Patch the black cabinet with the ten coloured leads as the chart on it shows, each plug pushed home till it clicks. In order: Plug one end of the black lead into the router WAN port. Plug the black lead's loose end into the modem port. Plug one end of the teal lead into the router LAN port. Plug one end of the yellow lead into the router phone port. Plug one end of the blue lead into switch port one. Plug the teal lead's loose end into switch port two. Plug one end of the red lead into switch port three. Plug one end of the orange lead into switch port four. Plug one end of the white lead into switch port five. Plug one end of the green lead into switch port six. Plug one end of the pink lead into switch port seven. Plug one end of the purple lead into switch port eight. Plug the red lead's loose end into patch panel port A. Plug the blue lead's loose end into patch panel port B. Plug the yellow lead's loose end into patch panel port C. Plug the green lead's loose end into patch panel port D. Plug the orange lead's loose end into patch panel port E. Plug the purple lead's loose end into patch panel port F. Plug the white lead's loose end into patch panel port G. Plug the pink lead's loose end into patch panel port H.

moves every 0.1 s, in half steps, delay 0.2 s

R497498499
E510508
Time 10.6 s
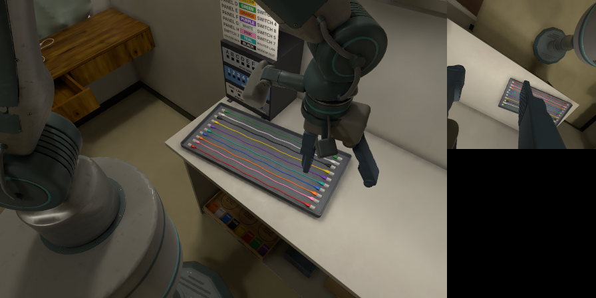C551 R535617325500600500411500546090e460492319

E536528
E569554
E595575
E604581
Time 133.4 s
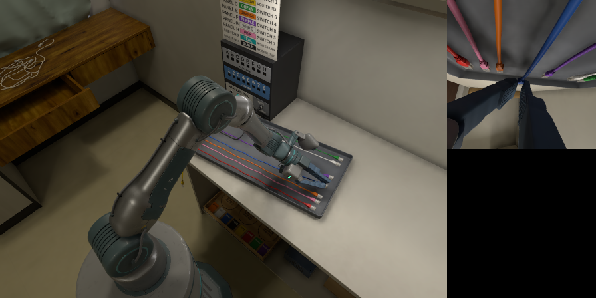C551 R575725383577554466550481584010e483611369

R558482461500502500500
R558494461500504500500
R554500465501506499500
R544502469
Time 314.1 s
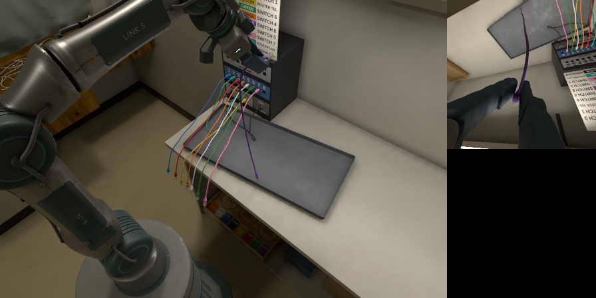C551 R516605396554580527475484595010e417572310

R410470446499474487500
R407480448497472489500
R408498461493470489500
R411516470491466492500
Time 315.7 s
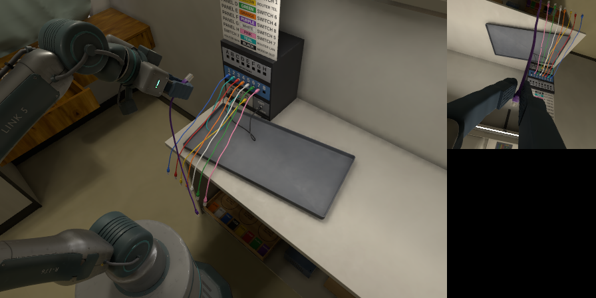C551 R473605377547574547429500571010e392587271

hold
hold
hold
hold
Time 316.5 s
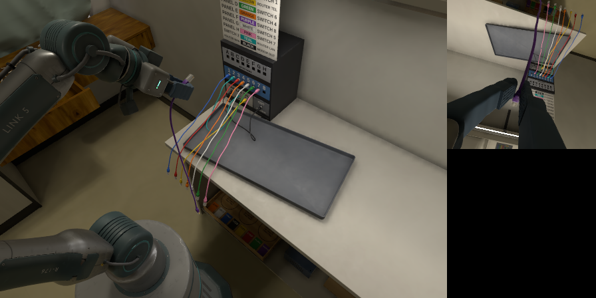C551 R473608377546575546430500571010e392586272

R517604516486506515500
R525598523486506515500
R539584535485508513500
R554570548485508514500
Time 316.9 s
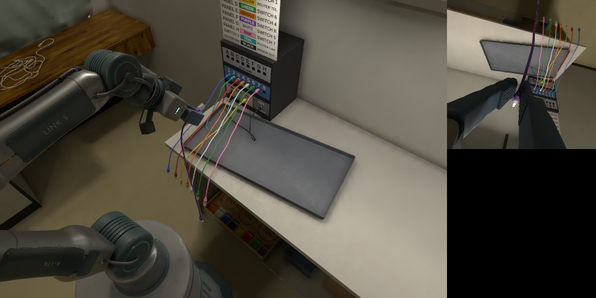C551 R476631380540584537432499574010e395583278

R560560559488506511500
R558554567492504509500
R550548575495502506500
R542546581496498505500
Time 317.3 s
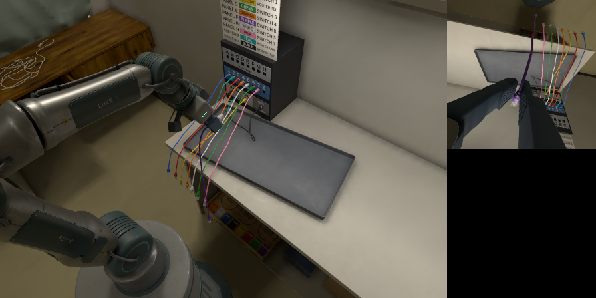C551 R486648389533591526436500577010e408574297

R539540585497496503500
R536536589
R535534592502496501500
R534534593503494500500
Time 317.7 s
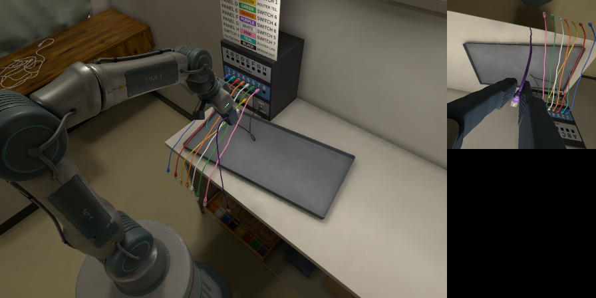C551 R497659406528593522436501577010e423571318

R535536592
R532538591503496500500
R527544590503494500500
R522550586503494500500
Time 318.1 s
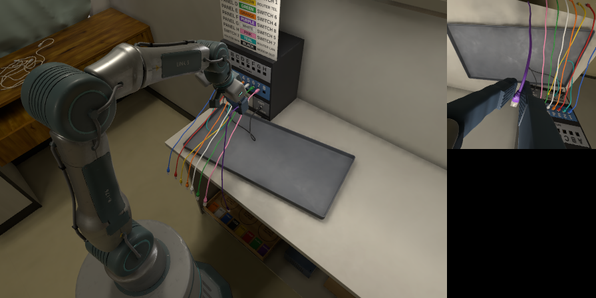C551 R504667426527594523434500576010e436574336

R517554586501494501500
R513558583501494501500
R510562583500494500500
R510564579500494500500
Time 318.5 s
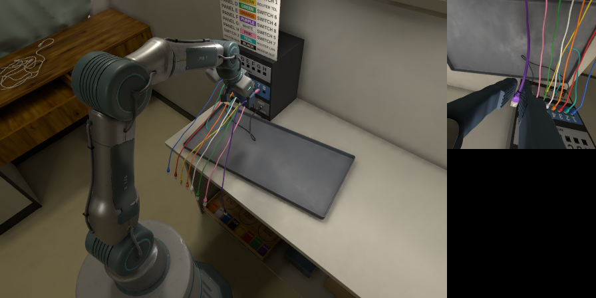C551 R510679444525594523432500573010e446582354

R514562575
R518558566
R522546548503498500500
R524534530
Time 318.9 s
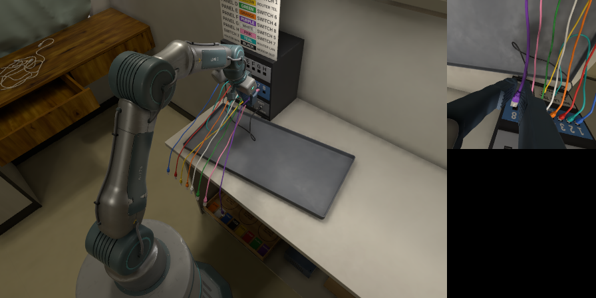C551 R513694461523595523429500571010e453593370

R518516513
hold
hold
R500496497
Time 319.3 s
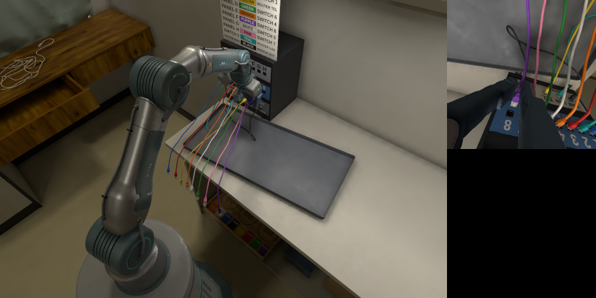C551 R517703469522594524429499570010e458601378

hold
hold
hold
hold
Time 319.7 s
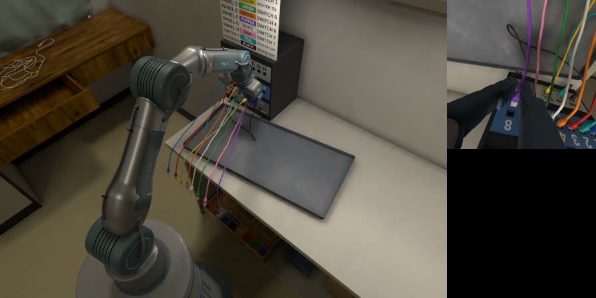C551 R517703469523594524429499570010e458601378

hold
R499496496
hold
R499496496
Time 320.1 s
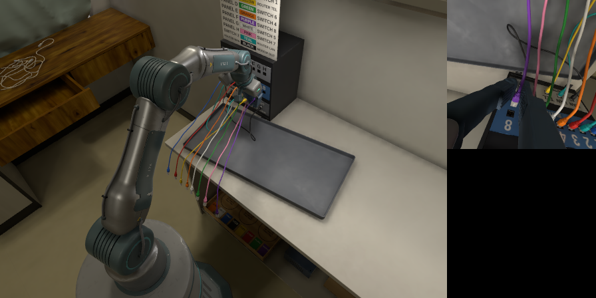C551 R517703469523594524429499570010e458601378

hold
hold
R501496499
R510496510501500499500
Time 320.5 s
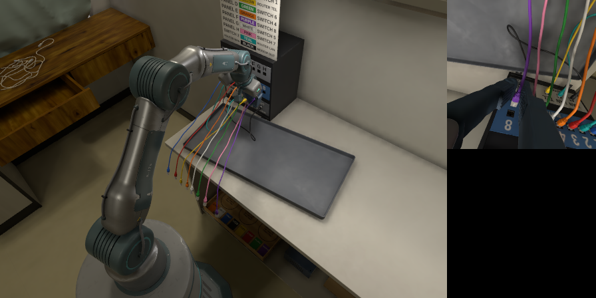C551 R517702469523594524429499570010e458601378

R518496519503500497500
R520496520
R515496513
R511496509
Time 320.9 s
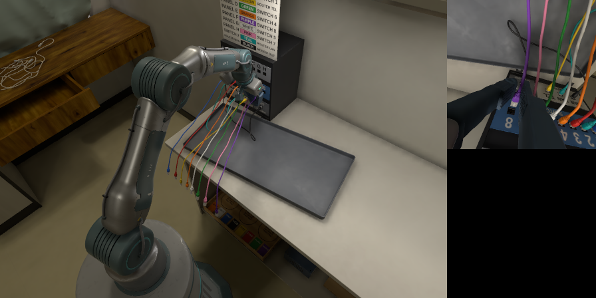C551 R519702471524594525429499570010e459602379

R507496507
R504496504
R506498503
R507496504
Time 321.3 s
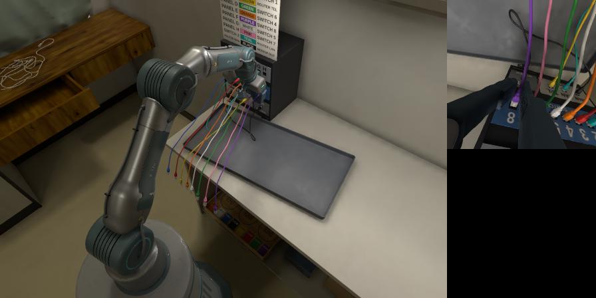C551 R522702474524594525429499570010e460605381

R507498504
hold
hold
hold
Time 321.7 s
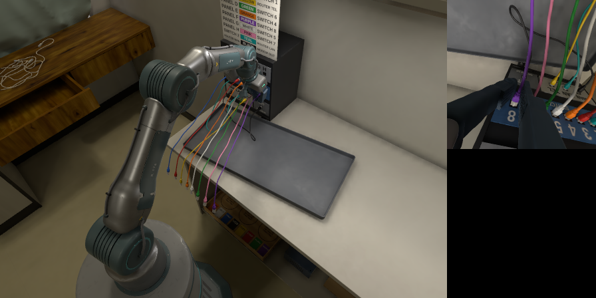C551 R523702475524594525429499570010e461606382

R507496504
R511496509
R514496511
R514496511
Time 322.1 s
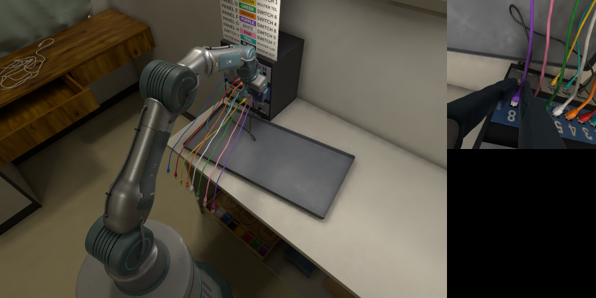C551 R523702475524594525429500570010e462607382

R514496511
hold
hold
hold
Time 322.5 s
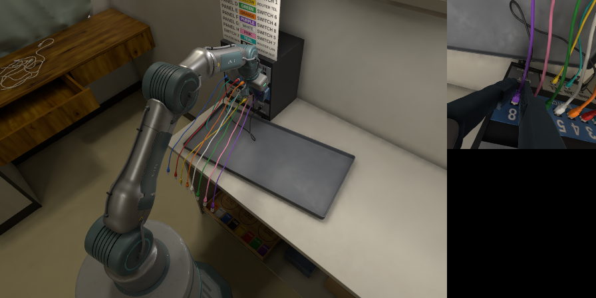C551 R524702477524594525429500570010e463609384

hold
R510494507
R513494510
hold
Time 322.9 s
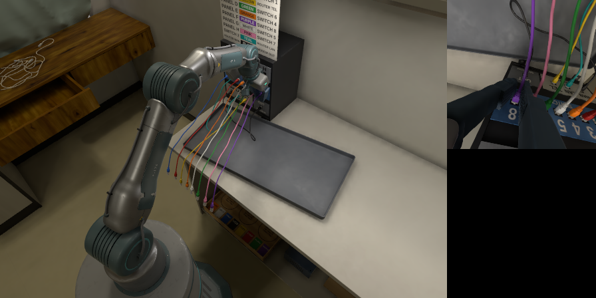C551 R525702477524594525429500570010e463609384

hold
R506494503
R500494497
R499494496
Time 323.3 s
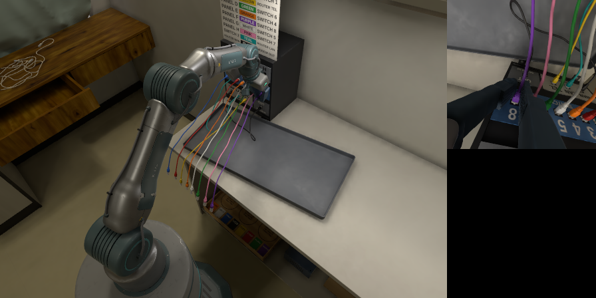C551 R525703477523594524429500570010e463610384

hold
R499494496
hold
R499494496501500499510
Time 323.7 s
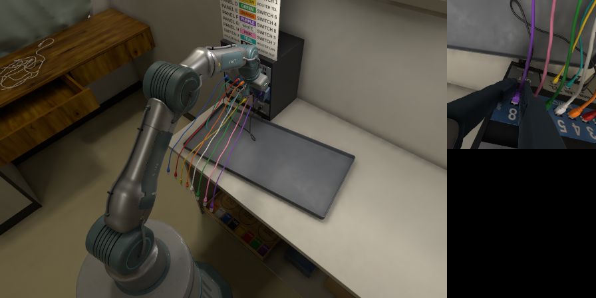C551 R525703477524594525428499570010e462608383

R499494496501500499506
hold
hold
R499494496
R496488496
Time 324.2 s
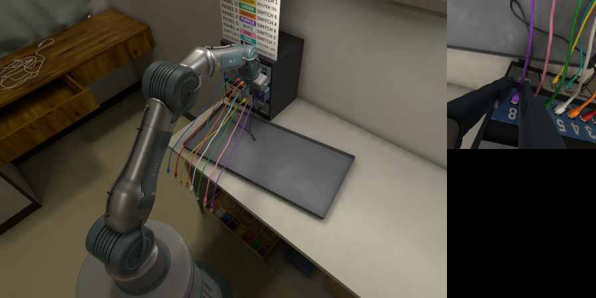C551 R524702476524594525428500570016e462608383

R492474494
R487450487
R479436479499500501514
R452452457491496503500
